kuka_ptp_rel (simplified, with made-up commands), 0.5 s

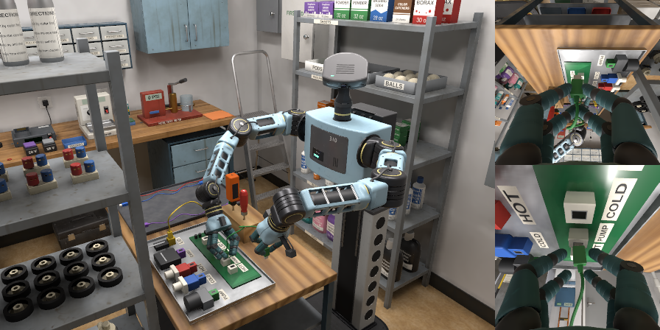R joints 96 10 -127 59 -25 42 14, 584 28 66, 4 60 -80, -100 0 -5, 29, tips 18 -22 130, 19 23 131, -19 17 131, -19 -17 131. L joints 98 44 -95 58 -53 88 12, 581 243 224, -4 -54 -84, 100 -4 -2, 10, tips 18 12 129, 19 -14 130, -19 -5 130, -19 4 130. Torso joints 734. Base. Camera 1117 1011 884, -49 -77 -40, -84 54 -2

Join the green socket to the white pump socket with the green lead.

R: PTP_REL {A1 3.14, A2 1.21, A3 0.14, A4 2.50, A5 -0.19, A6 0.93, A7 1.79}
R: GRIP(26.4)
R: SET_thumb({thumb_x 0.0, thumb_y 1.2, thumb_z 0.1})
R: SET_index({index_x 0.0, index_y -1.9, index_z 0.0})
L: PTP_REL {A1 -0.02, A2 -0.03, A3 0.00, A4 -0.07, A5 0.00, A6 0.01, A7 -0.03}
L: GRIP(0.0)
